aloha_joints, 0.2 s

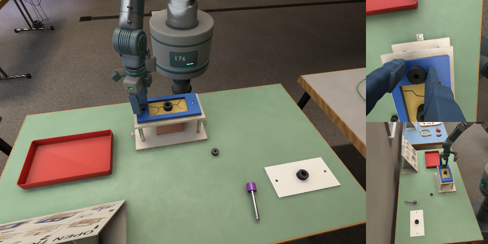R joints 21 40 108 0 32 -94, 524 -185 158, 1 0 -100, -96 30 -1, 38. Torso joints 251. Base. Camera 1069 -74 695, -64 5 -77, 7 100 1
[0.360, 0.692, 1.888, 0.004, 0.552, -1.634, 0.42, 0.251, 0.000, 0.000, 0.000]

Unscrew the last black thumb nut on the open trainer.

[0.345, 0.693, 1.882, 0.011, 0.556, -1.100, 0.42, 0.251, 0.000, 0.000, 0.000]
